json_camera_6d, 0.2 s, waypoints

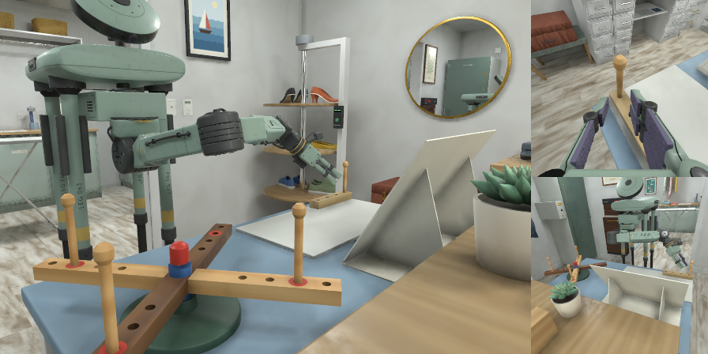R 222 -5 1210, 74 60 31, 25 18 -95, 34. Base. Camera 315, 0 -98 -19
{"arm": {"position": [0.222, -0.005, 1.210], "rotation": [0.623, -0.782, 0.018, 0.253, 0.179, -0.951], "gripper": 0.034}, "base": [0.000, 0.000, 0.000]}

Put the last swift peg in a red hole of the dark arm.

{"arm": {"position": [0.227, -0.003, 1.212], "rotation": [0.623, -0.782, 0.017, 0.252, 0.180, -0.951], "gripper": 0.034}, "base": [0.000, 0.000, 0.000]}
